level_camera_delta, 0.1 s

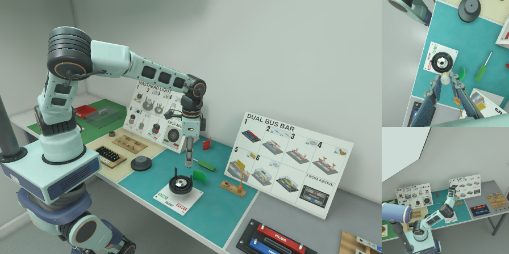R 16 536 716, 0 100 0, 1 0 100, 24. Base. Camera 712, 2 49 87, 100 -4 0

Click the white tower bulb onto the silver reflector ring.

R477505494500500501491 B500500500
